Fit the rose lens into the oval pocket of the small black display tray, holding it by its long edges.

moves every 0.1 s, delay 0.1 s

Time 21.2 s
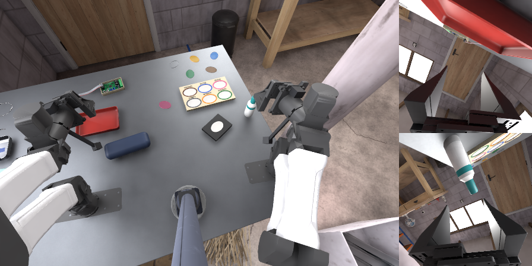C561 R553628357474526593406473481075 L401630349488517598405527483075

hold
L501497500500502501500
L503492500499506503500
L507487502498513506500
L511484504497519509500
L517483506497525512500
L524486508495529514483
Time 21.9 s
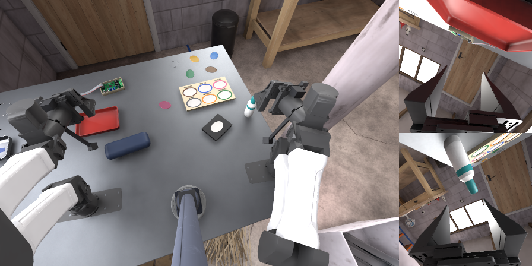C561 R553628357474526593406473481075 L403627350499519598402521495075

L531490511494531515500
L536494513494532515500
L543498515494533515500
L548501516494534515500
L550505517494534515500
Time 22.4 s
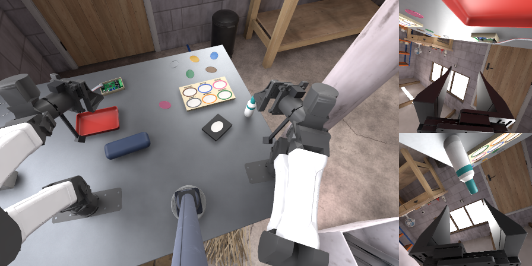C561 R553628357474526593406473481075 L416623355536529589407501537058

L551507517494534516500
L552511518493534516500
L553513517493534516500
L552516517493534515500
L552519515493534515500
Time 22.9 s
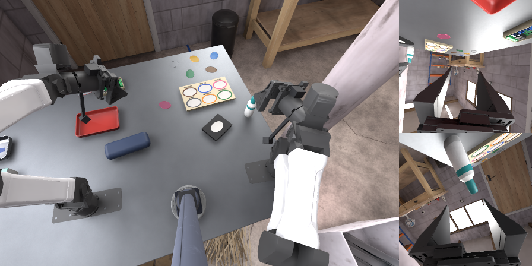C561 R553628357474526593406473481075 L437626364563548561437486576058

L549522514493534516500
L547524513493534516500
L541526511493534516500
L536528509493534516500
L530529507493532516500
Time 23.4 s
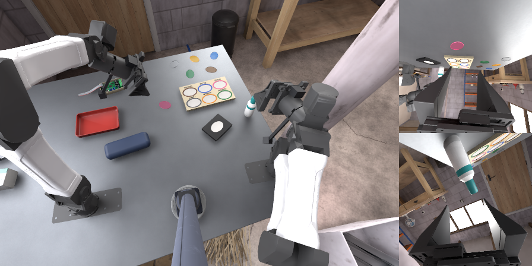C561 R553628357474526593406473481075 L457635371571567522484484597058

L523528504494530515500
L515525502495524512500
L508521500496518509500
L504516500497510506500
L502512500498505503500
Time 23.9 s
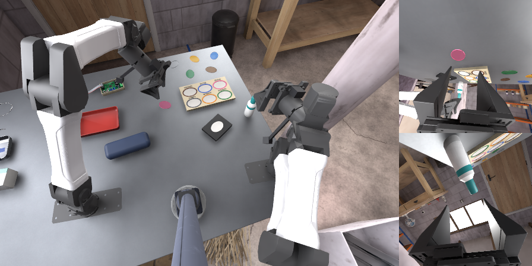C561 R553628357474526593406473481075 L466645374559580491526492596058

hold
L501504500
hold
hold
L503503496
L505505491
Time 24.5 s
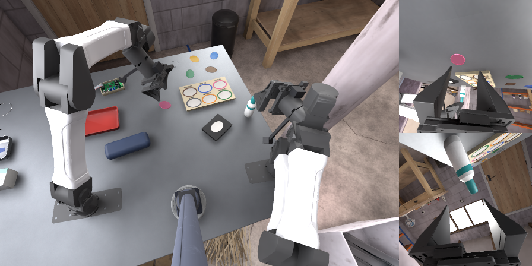C561 R553628357474526593406473481075 L467648374557581487530494595058

L506508485500501500500
L506508483500500499500
L505508486501500498500
L504508490
L503509494
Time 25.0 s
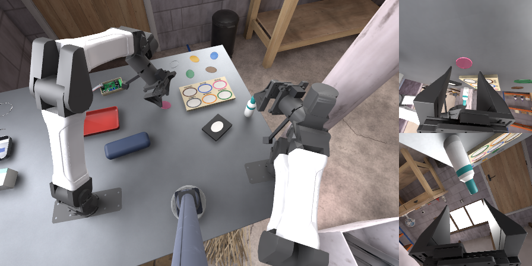C561 R553628357474526593406473481075 L469651369557581486530495595058

L502510496
L501510498
L501510499
L501515499
L500519499
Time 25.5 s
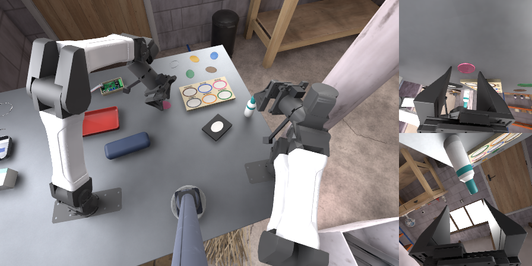C561 R553628357474526593406473481075 L469655367558580487530494595058

L500520499
hold
hold
L500520499500501502493
L500521499500501502487
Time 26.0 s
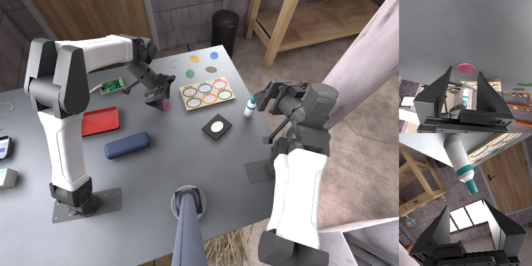C561 R553628357474526593406473481075 L469655367560579487529493595058

L500522499
L501522499501502502493
hold
L501523500501502502495
L501522500
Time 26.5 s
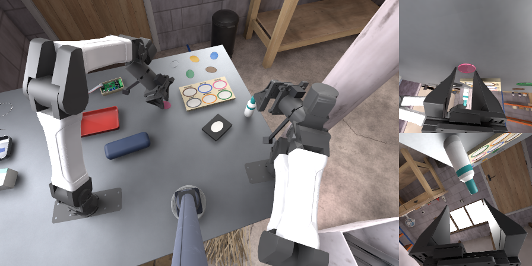C561 R553628357474526593406473481075 L469655367561578487529493596035

L500521501501502503497
hold
L498519500
L499515500500502504496
L499510500500502504509
L498505500500501504490
L498500500500501504500
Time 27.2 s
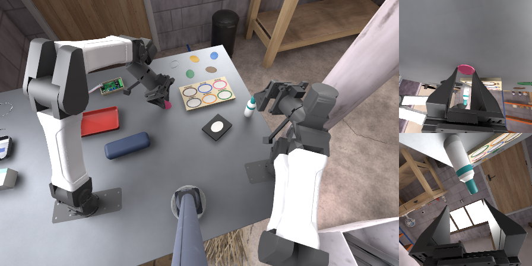C561 R553628357474526593406473481075 L470654367561578488529492595034

L499495500500501503504
L498494497498501503510
L498494500
L500496501
hold
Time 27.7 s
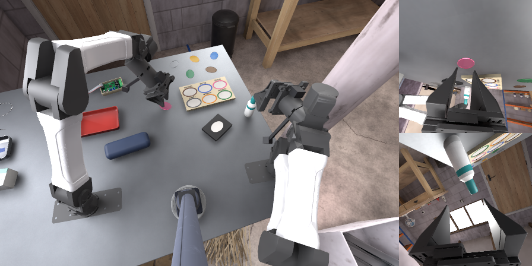C561 R553628357474526593406473481075 L469651367559580487530493595034

hold
L501500499500503500524
L502500497501506501500
L502501497501507501500
L502503497501507501500
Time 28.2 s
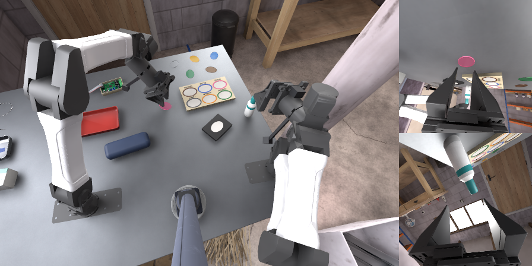C561 R553628357474526593406473481075 L470651366559580485533493594034

L501506499
L500508500
L500509500
L500511499
L499513498499501501500
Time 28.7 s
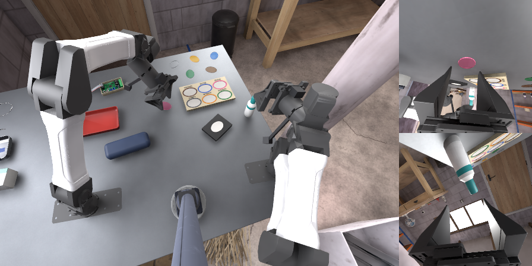C561 R553628357474526593406473481075 L471652366557580483538492592058

L499515495498501502500
L497516494497500502500
L497516493497500502500
L497517493
L497517493497501502500
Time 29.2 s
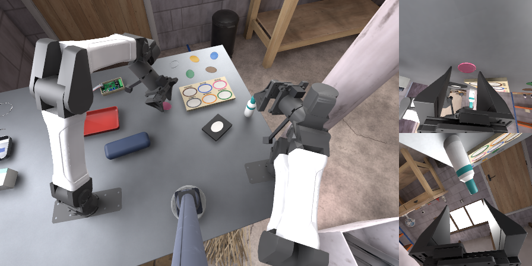C561 R553628357474526593406473481075 L470655366558580482538493592058

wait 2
L494519494497501504494
L492520495498501506487
L493521495
L492521495498500506493
hold
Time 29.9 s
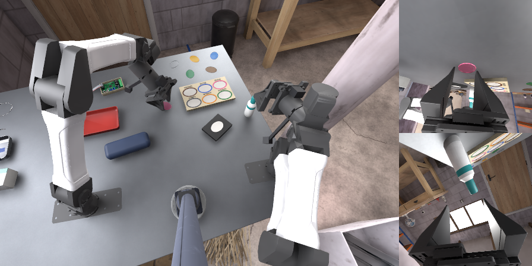C561 R553628357474526593406473481075 L470655366557580482538493592045

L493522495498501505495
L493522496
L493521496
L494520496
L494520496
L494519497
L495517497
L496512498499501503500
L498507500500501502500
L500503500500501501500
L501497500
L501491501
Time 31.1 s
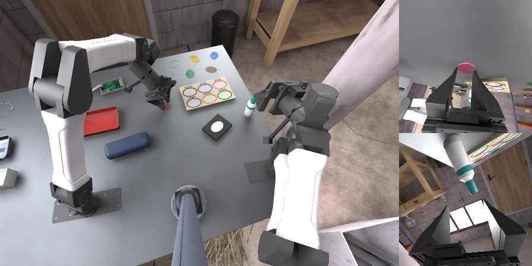C561 R553628357474526593406473481075 L470655365557580482538493592035

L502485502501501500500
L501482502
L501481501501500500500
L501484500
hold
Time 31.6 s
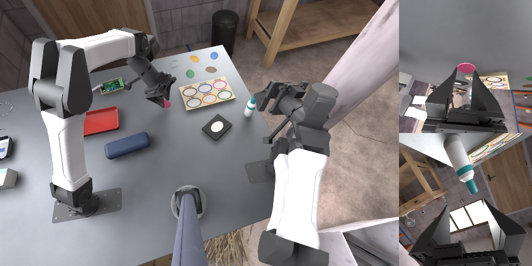C561 R553628357474526593406473481075 L470650365557580481539494592035

L501493501501500500497
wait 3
L501497500
hold
hold
L506495497500496501500
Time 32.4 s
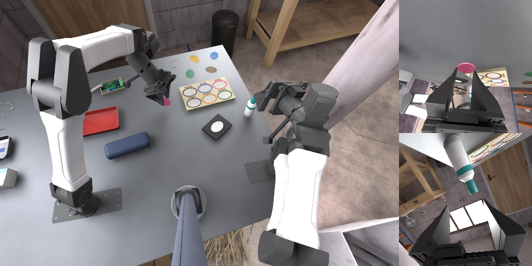C561 R553628357474526593406473481075 L471648365557580482538494592035

L514493494500492501500
L524491489499485502500
L532491484498479502500
L542491478497474503500
L549491474497471503500
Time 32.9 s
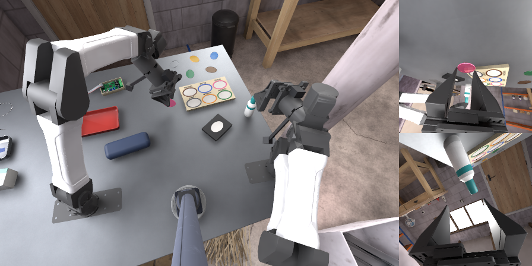C561 R553628357474526593406473481075 L478645363557581489524496597035

L553492473496469503500
L554493473497468503500
L554495473497468503500
L553496471497468503500
L550499472496468502500
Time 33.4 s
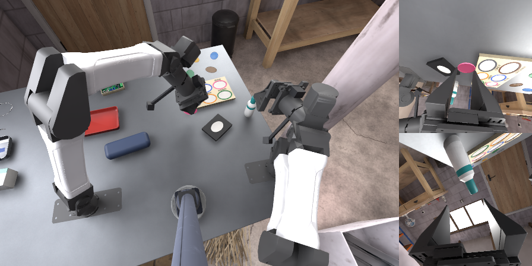C561 R553628357474526593406473481075 L499643352553584510480501598035

L548502477497468502500
L539507480497470502500
L530510485497473502500
L519511489497479502500
L513511493498484502500
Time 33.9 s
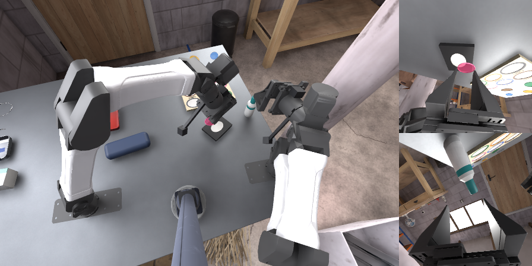C561 R553628357474526593406473481075 L517644342541587527439504579035

L507509497
hold
L502503500500498500500
hold
hold
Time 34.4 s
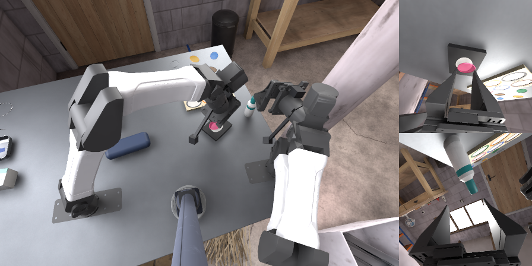C561 R553628357474526593406473481075 L520647340535589530428505569035

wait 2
L503504500
L504507500500499499500
L505509500
L505509500500498498500
L504508501
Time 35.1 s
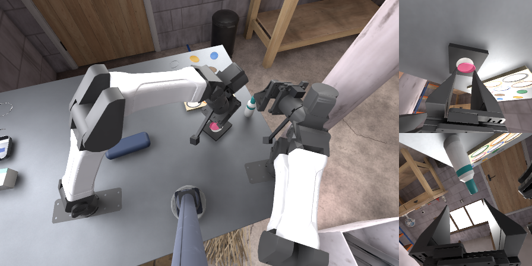C561 R553628357474526593406473481075 L521648340536588531427505569035

L503507502500499499500
L503505501
L503504501500499499500
hold
L502503501
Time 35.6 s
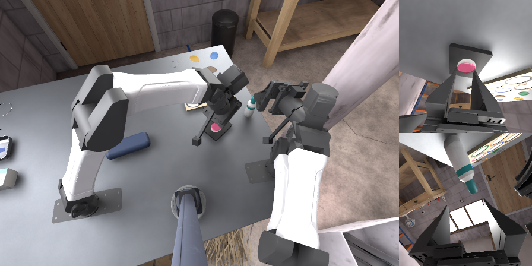C561 R553628357474526593406473481075 L522650342537587532426507567035

L501504500500500500500
hold
hold
hold
hold
L500504500500500500504
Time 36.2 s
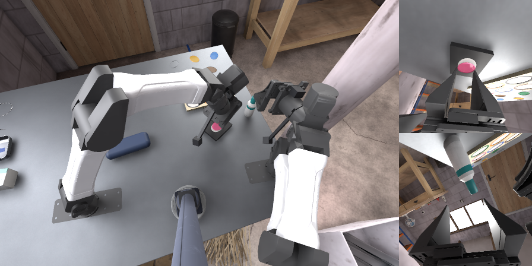C561 R553628357474526593406473481075 L522650342538587532426507567035

hold
hold
hold
L500502501500500500506
hold
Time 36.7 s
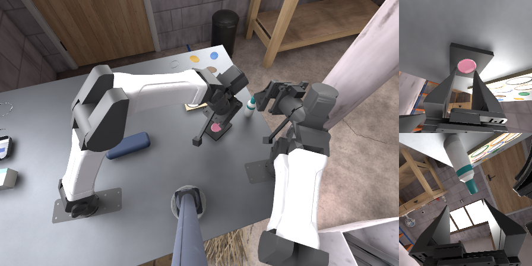C561 R553628357474526593406473481075 L522650342538587532426507567039

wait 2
L500499500
L500494500
L498486499
L496475496
L492464492
L487456486
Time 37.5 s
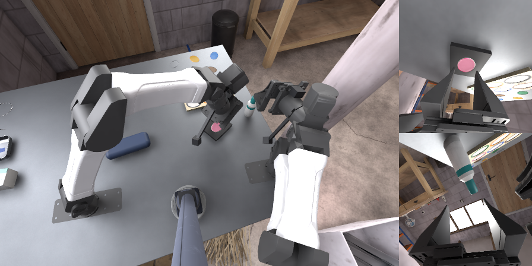C561 R553628357474526593406473481075 L522647341537587532426507567045

L485457482
L484463481
L486475484
L490488490
hold
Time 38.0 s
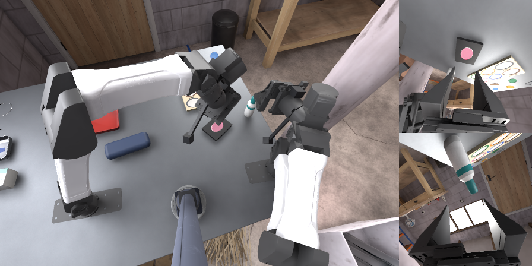C561 R553628357474526593406473481075 L516632334538587532427507567045

hold
L498498498
hold
hold
hold
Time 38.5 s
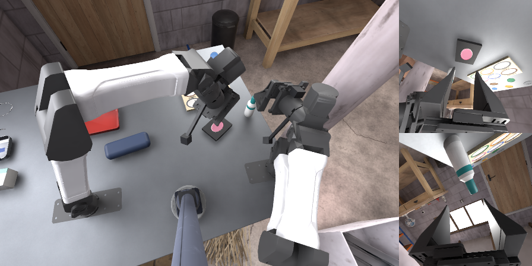C561 R553628357474526593406473481075 L515631333538587532427507567045

hold
hold
hold
hold
hold
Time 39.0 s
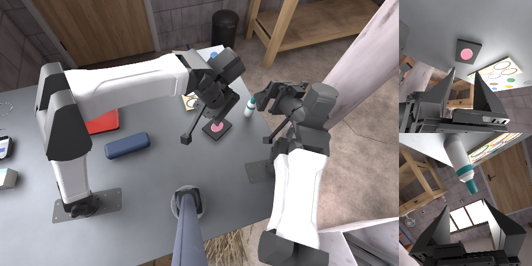C561 R553628357474526593406473481075 L515631334538587532427507567045

done
